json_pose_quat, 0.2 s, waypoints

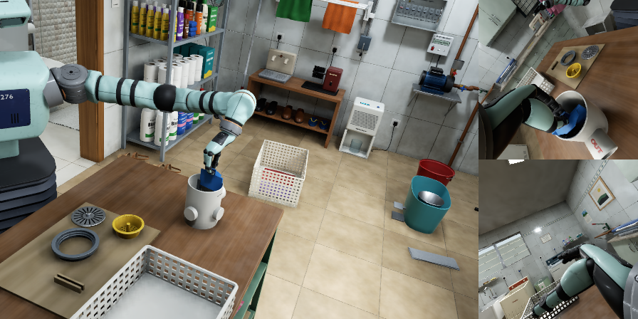R 518 -246 278, 30 95 -6, 91 -27 30, 81, tips 13 -10 103, 18 89 104, 3 90 105. L 588 442 162, 0 4 -100, -31 95 4, 0, tips 13 -33 104, 17 -44 105, 4 -44 105. Base. Camera 1340 -186 726, -63 62 -47, 62 76 16
{"right": {"position": [0.518, -0.246, 0.278], "rotation": [0.315, -0.514, -0.517, -0.607], "gripper": 0.081, "thumb": [0.013, -0.010, 0.103], "index": [0.018, 0.089, 0.104], "middle": [0.003, 0.090, 0.105]}, "left": {"position": [0.588, 0.442, 0.162], "rotation": [0.004, -0.154, 0.988, 0.018], "gripper": 0.000, "thumb": [0.013, -0.033, 0.104], "index": [0.017, -0.044, 0.105], "middle": [0.004, -0.044, 0.105]}, "base": [0.000, 0.000, 0.000]}

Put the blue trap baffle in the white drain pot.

{"right": {"position": [0.519, -0.246, 0.277]}, "left": {"position": [0.590, 0.439, 0.113], "rotation": [-0.028, -0.151, 0.970, 0.189], "thumb": [0.013, -0.045, 0.100], "index": [0.017, -0.036, 0.102], "middle": [0.004, -0.040, 0.103]}, "base": [0.000, 0.001, -0.001]}
